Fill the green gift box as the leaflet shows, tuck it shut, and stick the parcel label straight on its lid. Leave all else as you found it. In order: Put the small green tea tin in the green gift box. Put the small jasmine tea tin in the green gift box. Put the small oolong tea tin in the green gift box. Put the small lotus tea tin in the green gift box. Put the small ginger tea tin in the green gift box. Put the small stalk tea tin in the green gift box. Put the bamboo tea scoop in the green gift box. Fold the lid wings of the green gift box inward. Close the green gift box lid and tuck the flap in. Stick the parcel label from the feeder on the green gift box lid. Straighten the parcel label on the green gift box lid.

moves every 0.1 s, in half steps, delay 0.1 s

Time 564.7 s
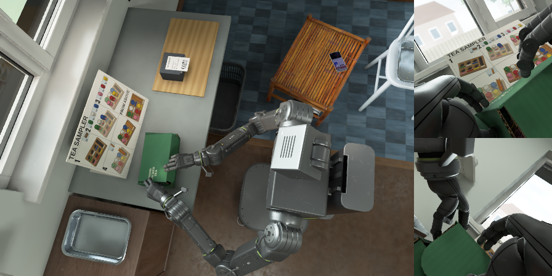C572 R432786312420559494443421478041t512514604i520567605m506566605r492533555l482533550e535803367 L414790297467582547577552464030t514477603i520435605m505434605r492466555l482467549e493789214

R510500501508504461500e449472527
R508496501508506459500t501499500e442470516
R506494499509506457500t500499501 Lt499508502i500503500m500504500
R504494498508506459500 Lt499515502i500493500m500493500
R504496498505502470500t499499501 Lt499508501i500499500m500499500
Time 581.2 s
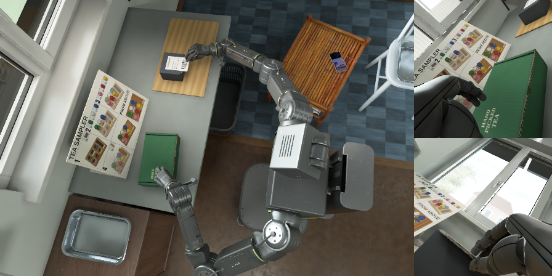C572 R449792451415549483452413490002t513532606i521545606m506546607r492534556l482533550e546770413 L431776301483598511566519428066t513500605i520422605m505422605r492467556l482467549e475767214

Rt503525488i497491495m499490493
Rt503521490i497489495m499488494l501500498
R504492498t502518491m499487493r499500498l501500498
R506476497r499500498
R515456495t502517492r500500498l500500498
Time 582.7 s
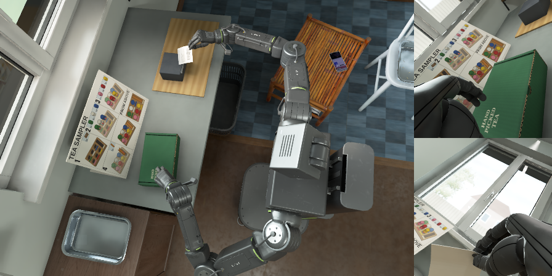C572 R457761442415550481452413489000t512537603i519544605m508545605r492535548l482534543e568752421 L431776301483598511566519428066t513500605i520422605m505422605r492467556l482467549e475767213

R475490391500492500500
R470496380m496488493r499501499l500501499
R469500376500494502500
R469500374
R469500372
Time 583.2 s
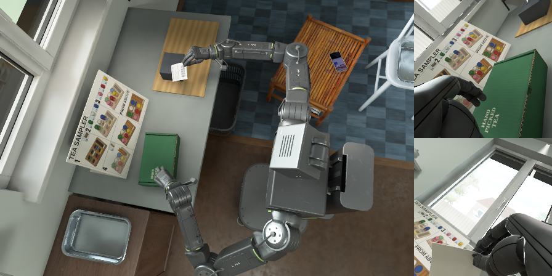C572 R450761416416550478452413487000t512537603i519544605m508545605r491536547l482535543e570756419 L431776301483598511566519428066t513500605i520422605m505422605r492467556l482467549e475767214

R467500372
R467500372500498500500
R467498372
R467500372t505517493i499491496m496487493
R467500372
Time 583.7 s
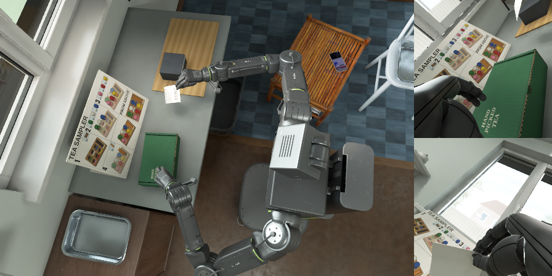C572 R443761391416550478452413487000t512537603i519544605m508545605r491536547l482535543e563765417 L431776301483598511566519428066t513500605i520422605m505422605r492467556l482467549e475767214

R467500372502496500500
R467498372
R467498372
R465500374500498502500e418548459
R465500372500496502500e414546453
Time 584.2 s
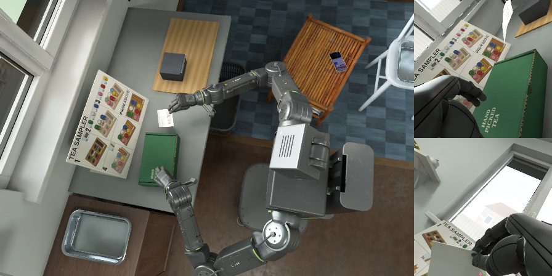C572 R435761364416550477452413486000t513537604i520544605m508545605r491536547l482535543e548776410 L431776301483598511566519428066t513500605i520422605m505422605r492467556l482467549e475767214

R467498376
R470498382500494500500t505517492i498492497m496487492
R473498397
R479500413500494500500
R486498438
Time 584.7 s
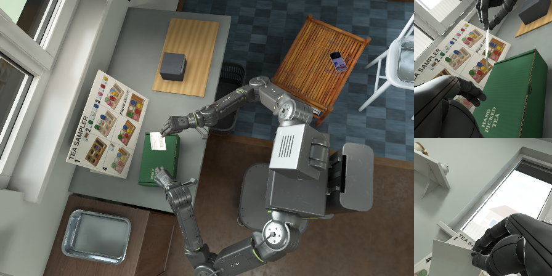C572 R428762338417550474453413485000t514537604i521545605m507545605r491536547l482535543e532784398 L431776301483598511566519428066t513500605i520422605m505422605r492467556l482467549e475767214

R494498465
hold
hold
hold
hold
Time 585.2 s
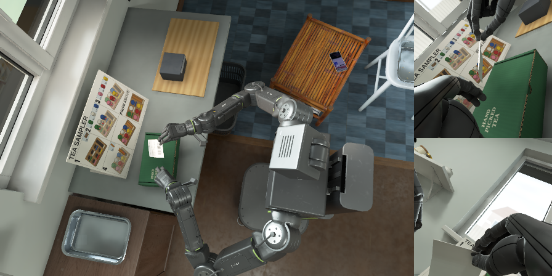C572 R427762335417549473453413484000t514537604i521545605m507545605r491536547l482535543e530785396 L431776301483598511566519428066t513500605i520422605m505422605r492467556l482467549e475768214

hold
R502500500
R502500502
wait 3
Li500499500
Lt514492501i501492498m500497500r500500501
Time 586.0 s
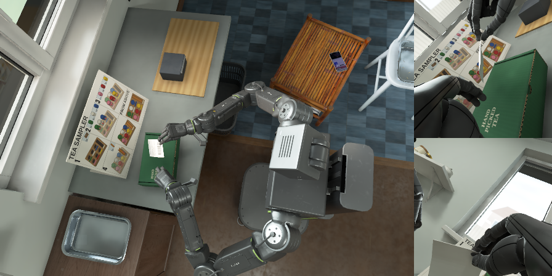C572 R427762336417549473453413484000t514537604i521545605m507545605r491536547l482535543e530785396 L431776301483598511566519428067t513500605i520422605m505422605r492467556l482467549e475768214

Lt537472496i501478492m500488500r500501513l500501506
Lt547450482i502469486m499470496r497479540l498495524
Lt534435466i502469481m498456483r494436540l489466537
Lt504437461i501482487m498464481r494417517l482439523
Lt488457471i500491492r496429487l485439502
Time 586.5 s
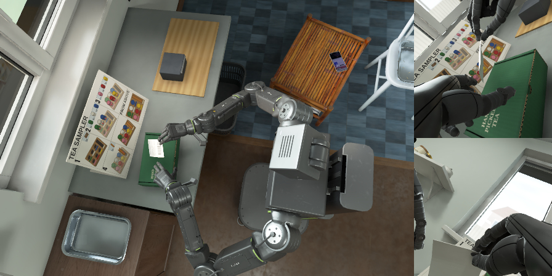C572 R427762336417549473453413484000t514537604i521545605m507545605r491536547l482535543e530785396 L431776301483598511566519428041t564436576i522385588m504379593r486413602l470440588e475768214

Li500494494m500492492l495458485
Lt490492496m500497497l499484488
R500502500 Lt494497499l501494494
R490516497
R478534496 Lt498500501l501498498
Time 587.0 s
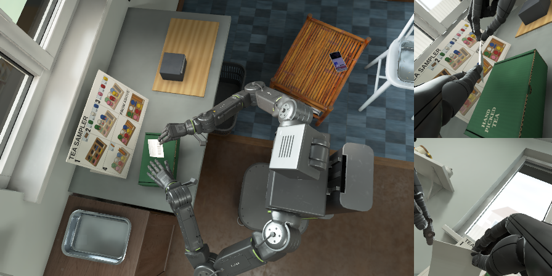C572 R427763336417549473453413484000t514537604i521545605m507545605r491536547l482535543e530786395 L431776301483598511566519428025t547413562i522380582m504371586r485378582l466398573e475768214

R471546493 Lt499500500
R469550493
R477552494 Lt500499500
R488556497t506516493i497491496
R506556501
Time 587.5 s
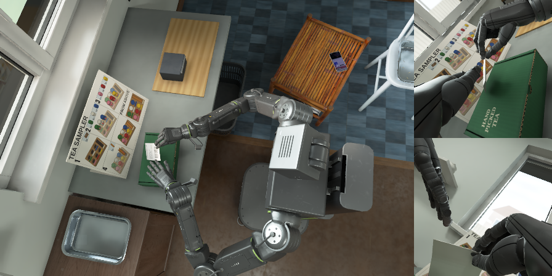C572 R421775334417549473453413484000t514537604i521545605m507545605r491536547l482535543e530791388 L431776301483598511566519428025t547413563i522380582m504371586r485378582l466396571e475768214

R520556502
R526556503
R526554503
R522548502
R516538502
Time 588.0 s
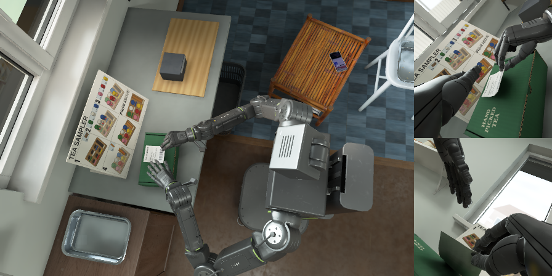C572 R425786335417549473453413484000t515537604i521545605m507544605r491536547l482535543e538798383 L431776301483598511566519428025t546413563i522380582m504371586r485378582l466396571e475768214

R510524501
hold
hold
hold
R504498500500496500500t503516492i497491495m497489493
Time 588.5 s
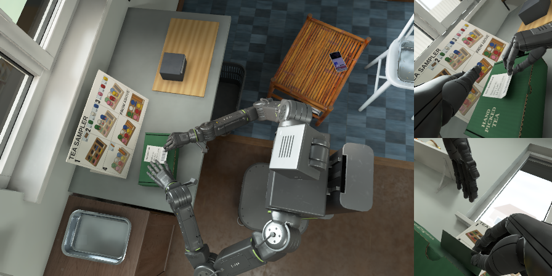C572 R426789335417549473453413484000t515537604i521545605m507544604r491536547l482535543e540799381 L431776301483598511566519428025t546413563i522380582m504371586r485378582l466396571e475768214

R506498501500490500500
R508498501500486500500
R508498501500486500500
R508498501500490500500
hold
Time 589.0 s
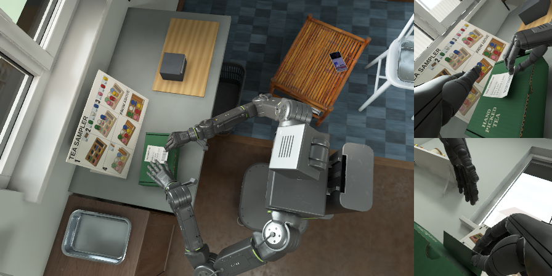C572 R427789335420550467454413480000t515536604i520545605m507543604r491536547l482535543e539796387 L431776301483598511566519428025t546413563i522380582m504371586r485378582l466396571e475768214

hold
hold
hold
L491522493e505498488
L477546486e512502481
L468564479
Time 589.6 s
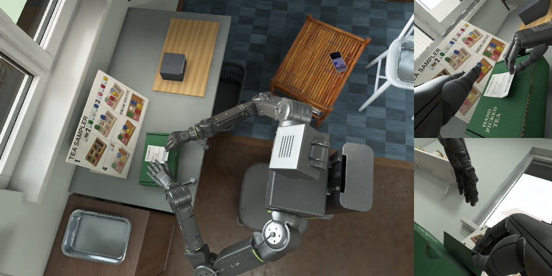C572 R427789335420550466455413480000t515536604i520545605m507543604r491536547l482535543e539796387 L430778301483598511566519427025t546413563i522379582m504371586r485378582l466396571e476767212

L468568477
L470570477
L476570481500500502500
L483570486
L493564493
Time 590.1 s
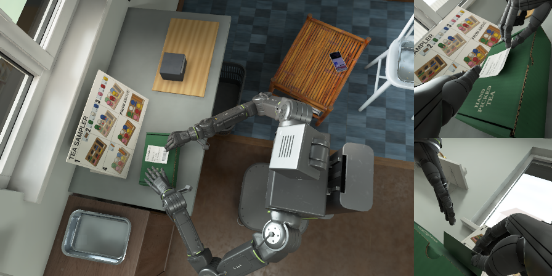C572 R427789335420550466454413480000t515536604i520545605m507543604r491536547l482535543e539796387 L423795296483598511566519427025t546413563i522379582m504371586r485378582l466397571e480772209

L498552498
Rt502517493m497491495 L502538500
L502522500
hold
Rm500494497
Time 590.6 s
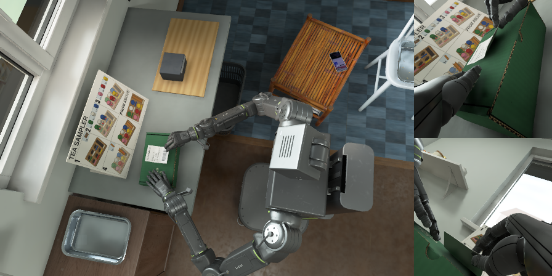C572 R428789335420550466455413480000t514536604i520545605m504543604r491536547l482535543e539796387 L422803295482598512566521428027t546413563i522378580m503369583r485378581l466397571e482775209

Lm501503504
Li501502502m501504505
R500498500 Lr500501502
R496496500
R494494501t501516493i498490496m500493496 L502504500m501505505
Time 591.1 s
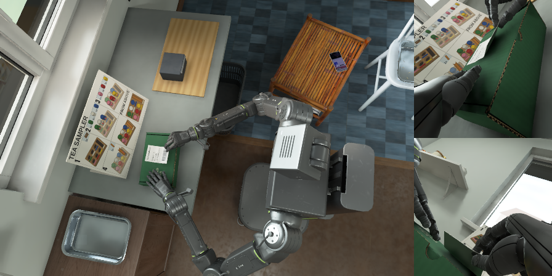C572 R427789335420550466455413480000t514537604i520545605m505544604r491536547l482535543e539796387 L422803295481598512566521428027t546413563i522378580m504369583r485377581l466397571e482775209

R492492501 Li501503502m501505506
R490490501 Li501503503m501506506
R490490501m499491495
R490490501 Lm501506507
R490492501 Li500503503
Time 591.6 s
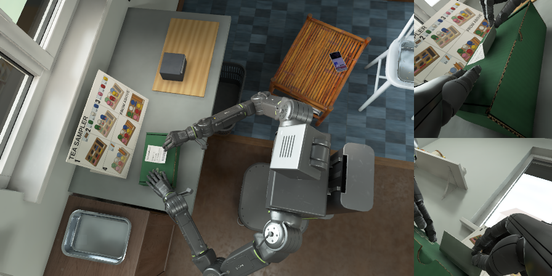C572 R425787335420550466454413480000t514537604i521545605m506545605r491536547l482535543e537794388 L422803296481597512566522428026t546413563i523379580m504370583r485378582l466397571e482775209

R488490501 Lr501501500
R488492501 Li500503503m501507508r501501500
R488492501 Lr501501500
R488490501t500515493i497491496m498489493 Lr500500499
R488490501 Li500502503r500500498
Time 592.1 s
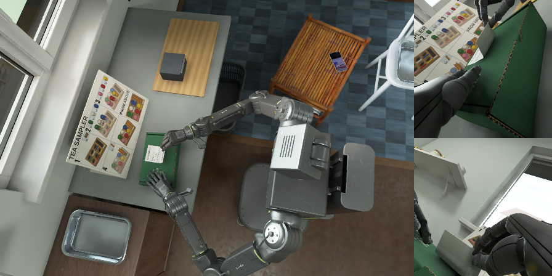C572 R423786336420550466454413480000t514537604i521545605m507545605r491536547l482535543e534793388 L422803296481597512566522428025t546413563i522380581m503370584r485379583l466397571e482775209

R490490501 Lr500500498
R490490501m496487492 Li500502503r500499497
R488490503 Lr500499496
R488490503 Li501502502r500498495
R490490501 Li501502502m502507507r500498495
